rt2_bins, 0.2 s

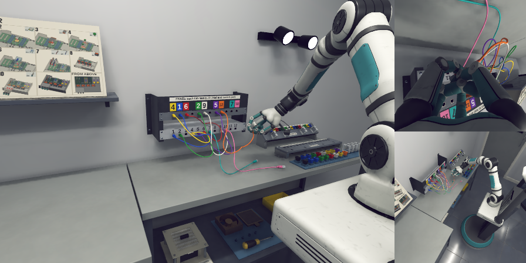R 667 -143 1033, 44 53 -72, 17 74 65, 11, tips 0 0 135, -14 5 115, 6 16 140, -10 20 143, 21 8 90. Base. Camera -106 509 1308, 88 -40 -27, -41 -91 2

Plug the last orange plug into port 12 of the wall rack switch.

0 131 129 127 129 128 130 255 128 128 128 128 128 128 128 128 128 128 128 128 128 128 128 128 128 128
